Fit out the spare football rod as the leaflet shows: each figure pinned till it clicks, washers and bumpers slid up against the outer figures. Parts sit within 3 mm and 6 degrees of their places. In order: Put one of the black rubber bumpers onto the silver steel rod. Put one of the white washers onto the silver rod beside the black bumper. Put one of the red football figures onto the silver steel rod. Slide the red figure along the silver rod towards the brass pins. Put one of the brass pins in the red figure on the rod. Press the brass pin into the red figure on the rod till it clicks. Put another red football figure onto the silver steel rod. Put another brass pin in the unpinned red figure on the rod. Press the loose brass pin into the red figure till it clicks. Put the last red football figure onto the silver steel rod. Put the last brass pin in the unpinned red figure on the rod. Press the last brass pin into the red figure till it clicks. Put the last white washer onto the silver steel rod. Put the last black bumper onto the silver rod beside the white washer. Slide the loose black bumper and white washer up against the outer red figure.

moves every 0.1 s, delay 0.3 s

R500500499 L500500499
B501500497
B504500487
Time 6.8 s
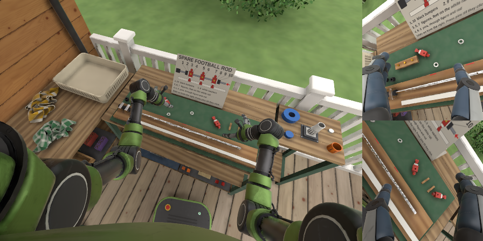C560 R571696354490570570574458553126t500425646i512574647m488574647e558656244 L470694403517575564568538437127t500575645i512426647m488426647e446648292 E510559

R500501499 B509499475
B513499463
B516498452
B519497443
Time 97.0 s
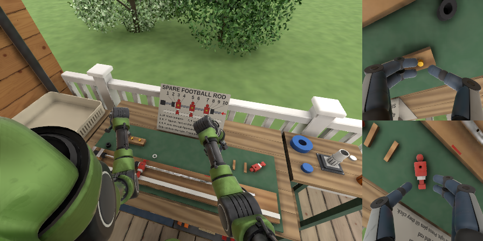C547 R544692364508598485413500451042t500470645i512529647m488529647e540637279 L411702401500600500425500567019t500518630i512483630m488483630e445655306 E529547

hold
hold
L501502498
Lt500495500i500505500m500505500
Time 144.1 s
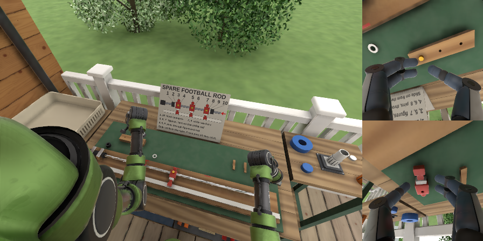C547 R603700335521594528420500560050t500466646i512533647m488533646e560659247 L435694394500600500425500567018t500518630i512483631m488483631e453659299 E529547

R501484497530526511500t500501500i500499500m500499500
R500488496531530513500
R500489497531532515500
R500489497530534517500t500499500
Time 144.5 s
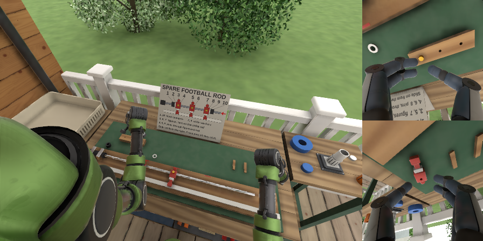C547 R603691335520588543433480572041t500471645i512529646m488529646e560660241 L435694394500600500425500567018t500518630i512483631m488483631e454659299 E529547

R500490498528535518500
R499490498526536519500
R499491498524536520500
R500493498522537521500
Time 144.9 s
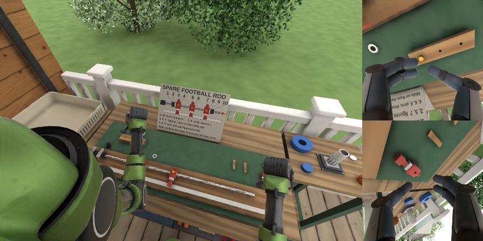C547 R603687335527572563468445577042t500470646i512529647m488529646e559663234 L435694394500600500425500567018t500518630i512483631m488483631e453659299 E529547

R500495499521537522500
R500498499519537523500
R500501499517537524500
R501503499515537526500
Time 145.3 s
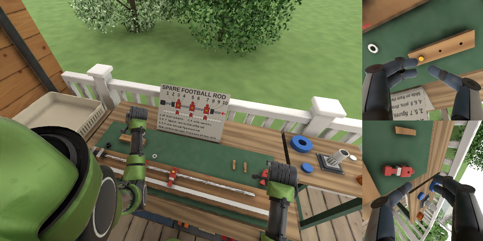C547 R603683335540562568513423562042t500470645i512529647m488529646e558663230 L435694394500600500425500567018t500518630i512483631m488483631e454659299 E529547

R501506499514537527500
R501508500512537528500
R501510500510537529500
R501511500508536531500
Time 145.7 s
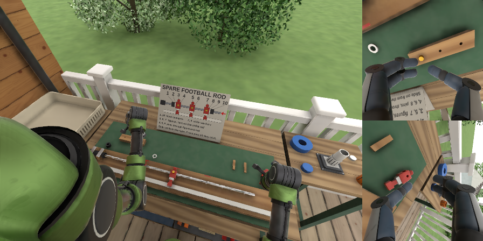C547 R604684335551562560556423531042t500470645i512529647m488529646e558663230 L435694394500600500425500567018t500518630i512483631m488483631e454659299 E529547

R501511500507535532500
R502510500506534533500
R502510500504533534500
R502510499502531534500
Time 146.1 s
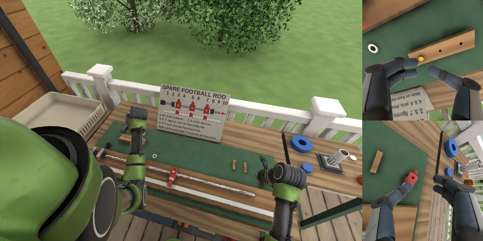C547 R604687335551573546584446493042t500470645i512529647m488529646e560663232 L435694394500600500425500567018t500518630i512483631m488483631e454659299 E529547

R502509500501528532500
R502508499501522526500
R501505499500516519500
R501503499500509511500
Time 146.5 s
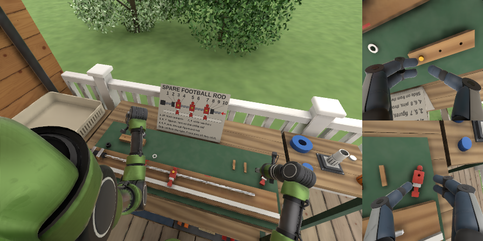C547 R604691335534588533589481458042t500470645i512529647m488529646e564662236 L435694394500600500425500567018t500518630i512483631m488483631e454659299 E529547

hold
hold
hold
hold
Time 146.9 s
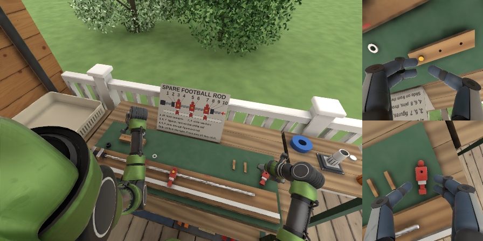C546 R606686338520594528582499443042t500470645i512529647m488529646e569655239 L436687395500600500425500566018t500518630i512483631m488483631e456653300 E529547

hold
hold
R499500498
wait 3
R500505499
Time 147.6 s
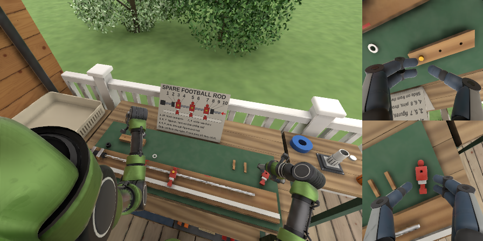C547 R604692335520594528582500442042t500470645i512529647m488529646e566661237 L435694394500600500425500567018t500518630i512483631m488483631e453659299 E529547

R500510499
R500519499501501500500
R501525498
R500528498
R500526499
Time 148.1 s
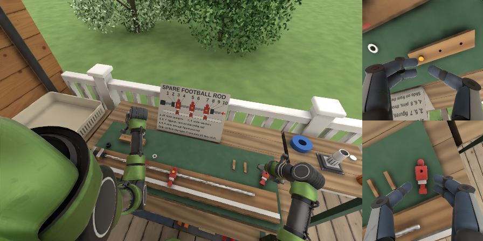C547 R604694335520594528582500442042t500470645i512529647m488529646e566661236 L435694394500600500425500567018t500518630i512483631m488483631e453659299 E529547

R500520499500500500500
R500514499
hold
hold
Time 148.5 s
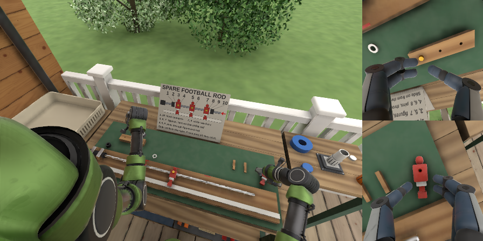C547 R604703335520594528581500442042t500470645i512529647m488529646e565662235 L435694394500600500425500567018t500518630i512483631m488483631e453659299 E529547

hold
Rt500504500i500496500m500496500
Rt500505500i500495500m500495500
Rt500505500i500495500
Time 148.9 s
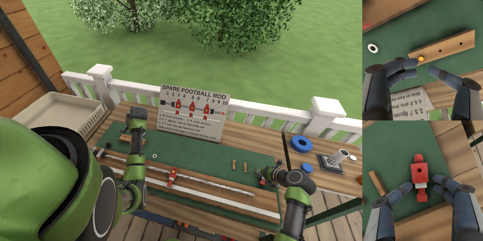C547 R605705335520594528581500442042t500470645i512529647m488529646e565662234 L435694394500600500425500567018t500518630i512483631m488483631e453659299 E529547

Rt500505500i500495500m500495500
Rt500505500i500495500m500495500
Rt500505500i500495500
Rt500501500i500498500m500495500
Rt500499500i500500499m500495500
